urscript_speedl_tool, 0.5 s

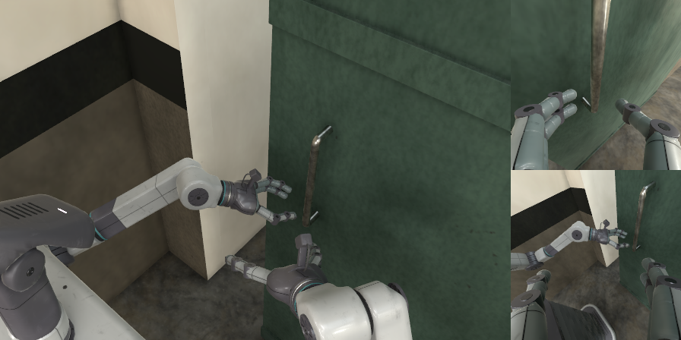R 35 752 494, -29 55 79, 96 19 22, 126, tips 0 -75 146, 12 74 147, -12 74 147. L 80 963 789, 90 41 16, 17 0 -98, 55, tips 0 37 145, 12 -35 147, -12 -35 147. Camera 2014, 0 73 68, 100 0 0

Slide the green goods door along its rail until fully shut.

speedl(in_tool([0.000, 0.000, 0.000, 0.00, 0.00, 0.00]), a=5) # right
rq_move(0) # right
set_thumb([0.000, 0.000, 0.000]) # right
set_index([0.000, 0.000, 0.000]) # right
set_middle([0.000, 0.000, 0.000]) # right
speedl(in_tool([0.001, 0.003, 0.090, 0.13, 0.01, -0.06]), a=5) # left
rq_move(178) # left
set_thumb([0.000, -0.015, 0.000]) # left
set_index([0.000, 0.015, 0.000]) # left
set_middle([0.000, 0.015, 0.000]) # left
